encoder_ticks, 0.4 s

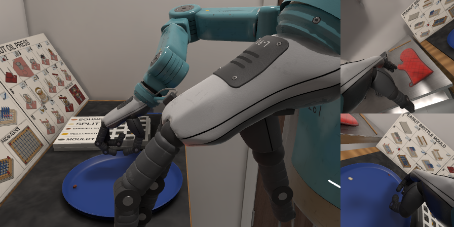R joints 99 52 -107 124 41 -70 96, 498 -195 61, 4 10 -99, 99 -15 2, 4, tips 18 33 106, 18 61 108, 6 43 74. L joints 78 56 -41 132 66 -106 60, 446 244 237, 0 0 -100, -100 0 0, 96, tips 15 12 123, 21 -106 124, 4 -106 125. Torso joints 281. Base. Camera 517 422 391, -20 -92 -35, -98 21 0
3172,2642,832,3461,2510,1256,3141,4,18,33,106,18,61,108,6,43,74,2930,2682,1581,3553,2797,841,2727,96,15,12,123,21,-106,124,4,-106,125,281,0,0,2048

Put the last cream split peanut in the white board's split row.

3135,2459,848,3388,2493,1255,3207,4,18,33,106,18,60,107,6,43,74,2931,2682,1581,3553,2797,841,2727,96,15,12,123,21,-106,124,4,-106,125,281,0,0,2048
